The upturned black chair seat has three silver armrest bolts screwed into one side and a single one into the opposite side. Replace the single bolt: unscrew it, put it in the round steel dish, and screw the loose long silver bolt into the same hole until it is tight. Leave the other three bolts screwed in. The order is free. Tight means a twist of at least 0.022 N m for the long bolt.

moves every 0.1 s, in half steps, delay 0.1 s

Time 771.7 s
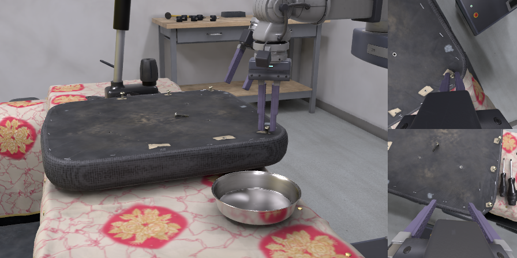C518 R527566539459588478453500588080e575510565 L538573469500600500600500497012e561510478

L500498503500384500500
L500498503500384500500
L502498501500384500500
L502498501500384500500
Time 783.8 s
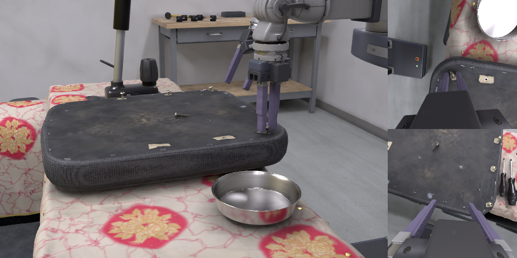C518 R527566539459588478453500588080e575510565 L537573469500600500406500466018e561510479

L502498501500614500500
L502498501500616500500
L500498500500616500500
L500498500500616500500
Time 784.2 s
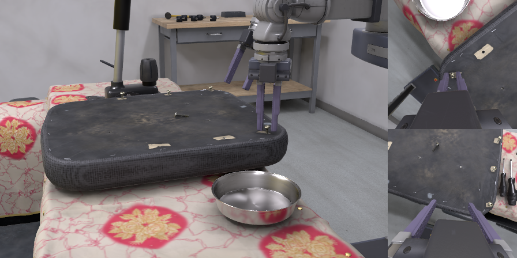C518 R527566539459588478453500588080e575510565 L538573469500600500411500546018e561510478

L500498500500616500500
L502498501500616500500
L502498501500616500500
L500498500500616500500
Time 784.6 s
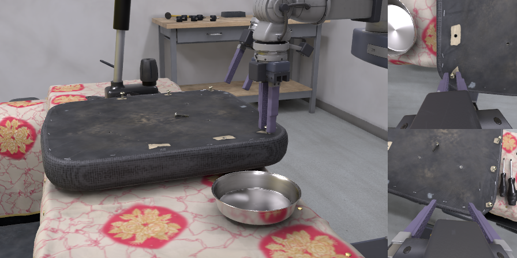C518 R527566539459588478453500588080e575510565 L538573469500600500474500597018e561510478

L500498500500616500500
L500498500500614500500
L502498501500616500500
L502498501499618502500
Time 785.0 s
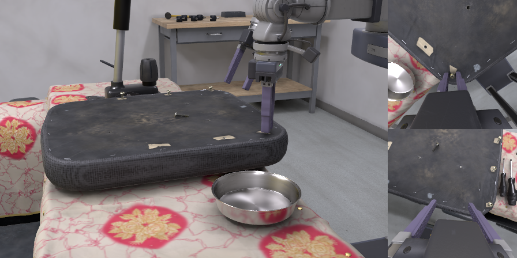C518 R527566539459588478453500588080e575510565 L538573469500600500554500584018e561510478

L500498500499616502500
L500498500500616500500
L499498502498618499500
L499498502500616500500
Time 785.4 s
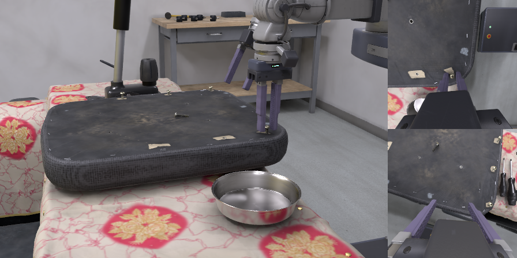C518 R527566539459588478453500588080e575510565 L537573469500600500599500516018e561510478

L502498501500616500500
L503498500500616500500
L500498500500616500500
L500498500500608500500
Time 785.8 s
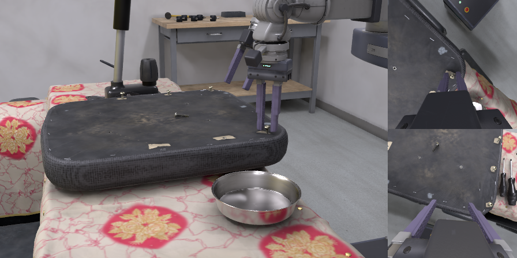C518 R527566539459588478453500588080e575510565 L538573469500600500578500438018e561510478

L500498500500570500500
hold
hold
hold
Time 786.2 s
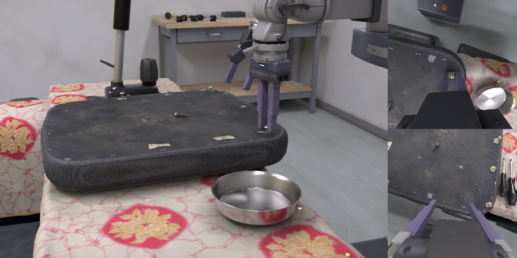C518 R527566539459588478453500588080e575510565 L538573469500600500556500417018e561510478

L502498501500498500492
L502498501500488500500
L500498500500450500500
L500498500499410502500
L500498500499388502500
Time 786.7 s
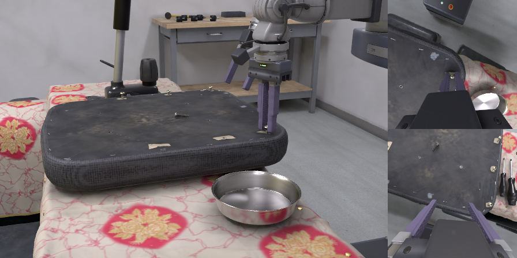C518 R527566539459588478453500588080e575510565 L538573469500600500580500440013e561510479

L500498500500386500500
L500498500500384500497
L500498500500384500497
L500498500500384500497
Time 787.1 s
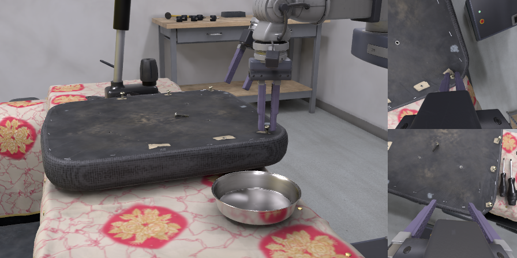C518 R527566539459588478453500588080e575510565 L538573469500600500598500518012e561510479

L500498500500384500497
L500498500500384500497
L502498501500384500500
L502498501500384500500
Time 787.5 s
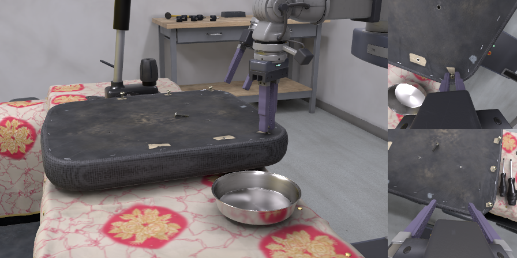C518 R527565539459588478453500588080e575510565 L537573469500600500553500585012e561510479

L502498501500382500500
L502498501500384500500
L502498501500384500500
L502498501500384500500
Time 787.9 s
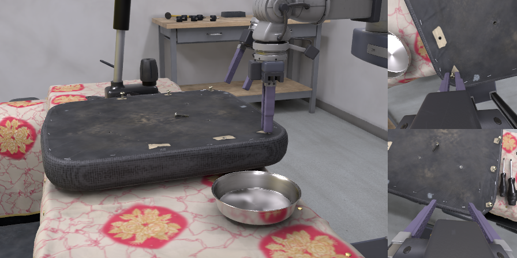C518 R527566539459588478453500588080e575510565 L537573469500600499472500596012e561510479

L502498501502384501500
L502498501502384501500
L502498501500382500500
L502498501500384500500
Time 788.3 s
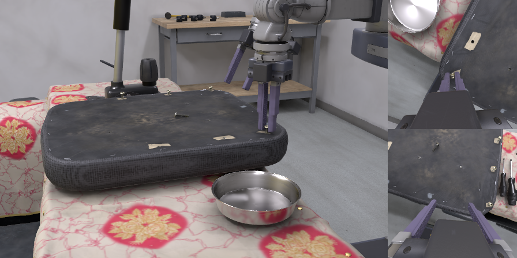C518 R527566539459588478453500588080e575510565 L538573469500600500410500544012e561510479

L502498501500384500500
L502498501502384501500
L502498501500384500500
L502498501500384500500
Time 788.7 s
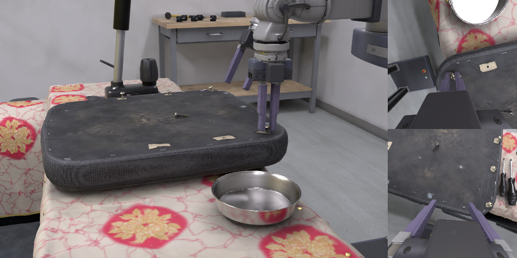C518 R527566539459588478453500588080e575510565 L538573469500600499407499463012e561510479

L502498501500384500500
L502498501502384501500
L502498501502382501500
L502498501500382500500
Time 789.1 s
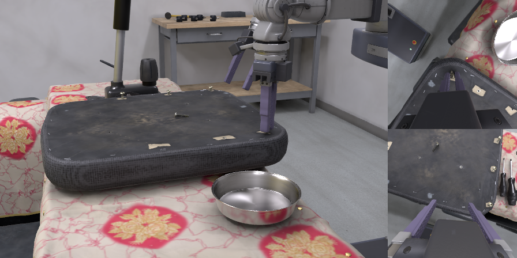C518 R527565539459588478453500588080e575510565 L538573469499600500465500406012e561510478

L502498501501392498500
L502498501500432500500
L502498501500472500500
hold
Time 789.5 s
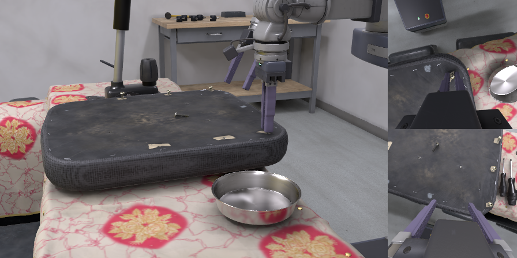C518 R527566539459588478453500588080e575510565 L538573469500600500516500401012e561510479

hold
L500498500500500500500
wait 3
L500498500500500500500
hold
hold
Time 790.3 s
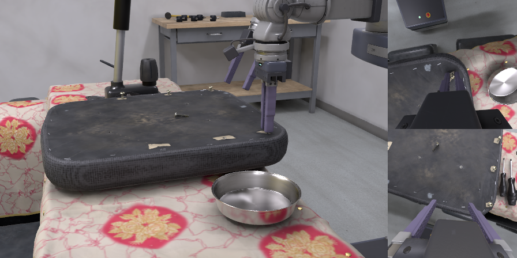C518 R527566539459588478453500588080e575510565 L538573469500600500518500402012e561510479

hold
L500498500500502500506
L500498500500504500500
L502498501500514500500
L502498501500552500500
L500498500500592500500
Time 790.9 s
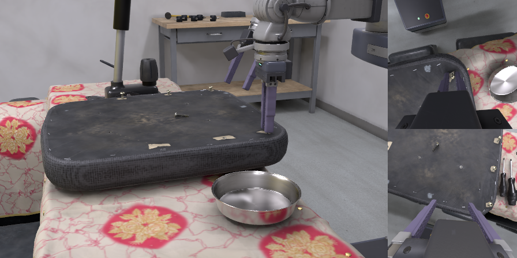C518 R527566539459588478453500588080e575510565 L538573469500600500502500400018e561510479

L499498502500614500500
L499498502500618500500
L500498500500616500500
L500498500500616500500
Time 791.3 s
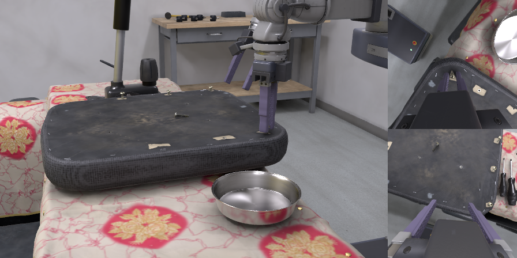C518 R527566539459588478453500588080e575510565 L537573469500600500429500430018e561510478

L502498501500616500500
L502498501500616500500
L500498500500616500500
L500498500500616500500
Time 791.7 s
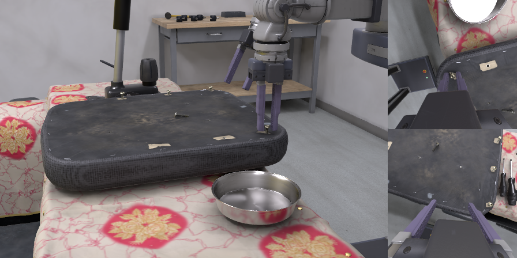C518 R527566539459588478453500588080e575510565 L538573469500600500400500506018e561510478

L500498500500616500500
L502498501498616499500
L502498501498616499500
L500498500500616500500
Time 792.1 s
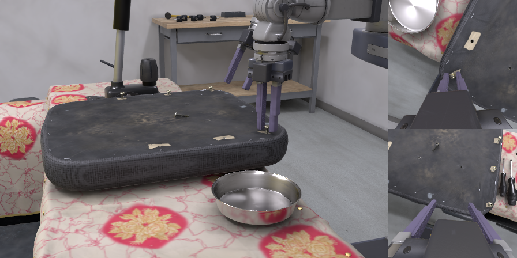C518 R527566539459588478453500588080e575510565 L538573469500600500437500578018e561510479

L500498500500616500500
L500498500500616500500
L502498501500616500500
L500498500500616500500
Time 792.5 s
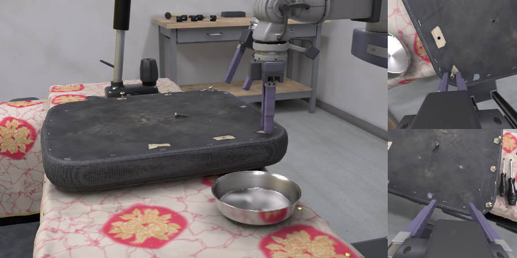C518 R527566539459588478453500588080e575510565 L538573469500600500515500599018e561510478

L500498500500616500500
L500498500500618500500
L502498501500618500500
L502498501500616500500
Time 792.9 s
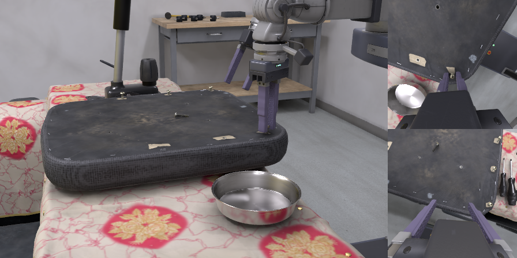C518 R527566539459588478453500588080e575510565 L538573469500600500584500554018e561510478

L500498500500614500500
L499498502500616500500
L500498500499616502500
L502498501499616502500
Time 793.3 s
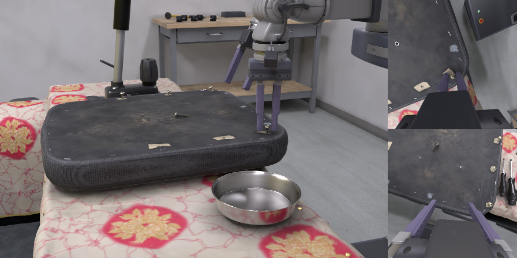C518 R527566539459588478453500588080e575510565 L537573469500600500597500475018e561510479

L502498501500616500500
L500498500500610500500
L500498500500570500500
L500498500500528500500
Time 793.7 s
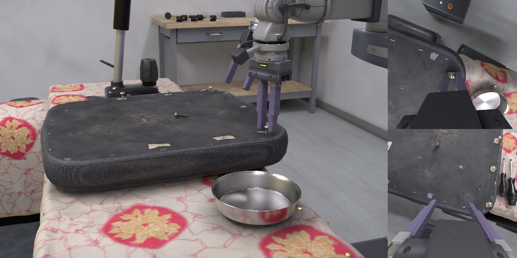C518 R527566539459588478453500588080e575510565 L538573469500600500557500418018e561510478

hold
hold
L502498501500496500492
L502498501500488500500
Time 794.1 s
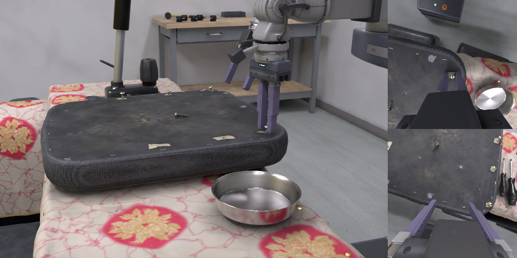C518 R527566539459588478453500588080e575510565 L538573469500600500556500417018e561510479

L500498500500450500500
L500498500500410500500
L500498500500390500500
L500498500500384500500
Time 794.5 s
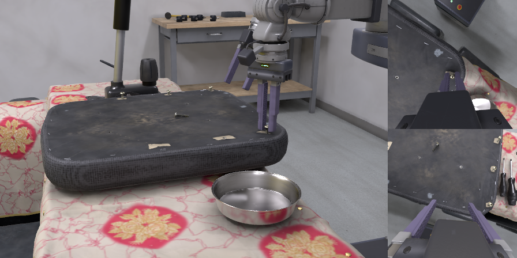C518 R527566539459588478453500588080e575510565 L538573469500600500590500457013e561510478

L500498500500382500497
L500498500500384500497
L500498500500384500497
L500498500500384500497
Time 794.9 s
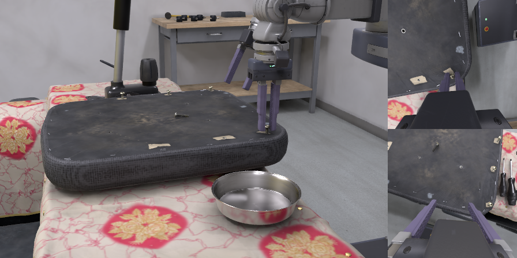C518 R527565539459588478453500588080e575510565 L537573469500600500592500539013e561510478

L502498501500384500497
L502498501500384500497
L502498501500384500497
L502498501500384500505
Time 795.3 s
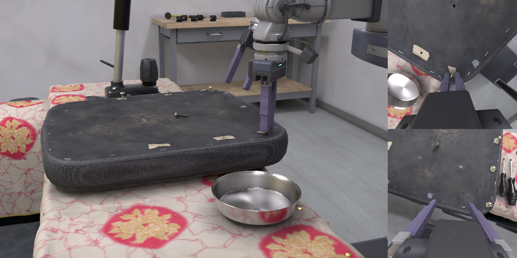C518 R527566539459588478453500588080e575510565 L537573469500600500534500594012e561510479

L502498501500382500500
L502498501500382500500
L502498501501384498500
L502498501503386500500
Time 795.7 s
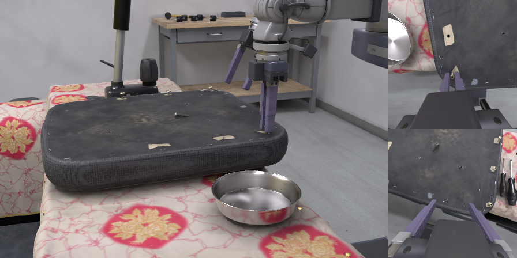C518 R527566539459588478453500588080e575510565 L538573469500600500453500588012e561510479

L502498501502384501500
L500498500500384500500
L500498500500384500500
L502498501500384500500
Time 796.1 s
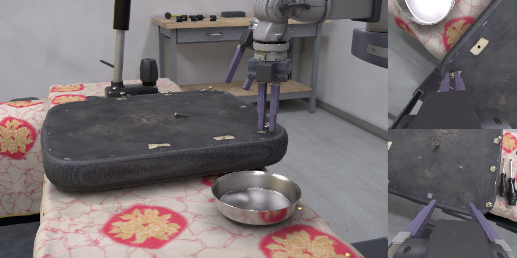C518 R527566539459588478453500588080e575510565 L538573469500600500403500525012e561510478

L502498501500382500500
L502498501500384500500
L502498501500384500500
L502498501500384500500
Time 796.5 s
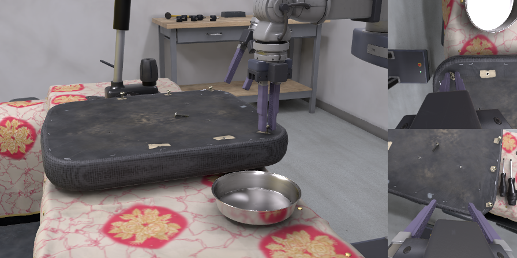C518 R527565539459588478453500588080e575510565 L538573469500600500417500444012e561510479

L502498501500384500500
L502498501500384500500
L502498501500384500500
L502498501500392500500
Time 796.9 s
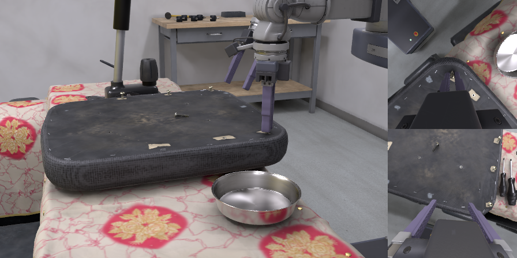C518 R527565539459588478453500588080e575510565 L538573469500600499485499401012e561510479

L502498501500430500500
L502498501500472500500
hold
hold
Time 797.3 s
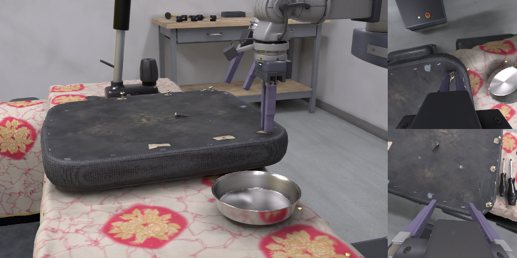C518 R527565539459588478453500588080e575510565 L538573469500600499517499401012e561510479

L500498500500500500500
hold
hold
hold
L500498500500500500500
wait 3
L500498500500502500510
L500498500500504500506
L502498501501514498500
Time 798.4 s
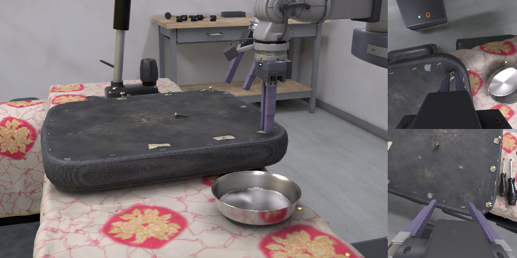C518 R527565539459588478453500588080e575510565 L538573469500600499517499401012e561510479

L502498501501552498500
L500498500500592500500
L500498500500612500500
L500498500500616500500
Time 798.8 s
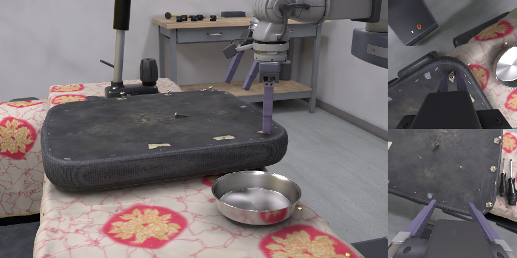C518 R527566539459588478453500588080e575510565 L538573469500600500463500407018e561510479

L500498500500616500500
L502498501500616500500
L502498501500616500500
L499498502500616500500
